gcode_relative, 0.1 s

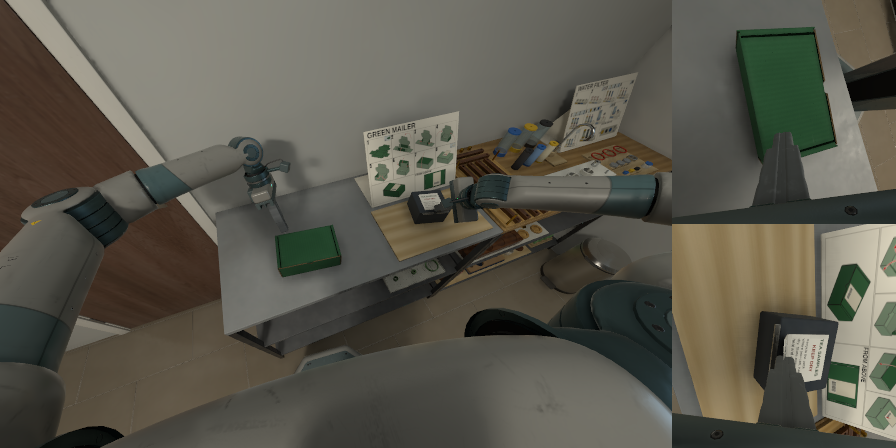R 532 -506 114, 51 -7 -86, 85 -14 51, 0. L 571 43 133, -34 -16 -93, -94 7 34, 0. Base. Head -14 54. Camera 127 -21 736, 56 -14 -82, -25 -97 0

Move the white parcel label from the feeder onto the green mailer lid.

T1 G91 G1 X-0.7 Y0.2 Z0.5
T2 G91 G1 X-0.5 Y0.1 Z0.3 A0.0 B0.0 C0.0 S0.2
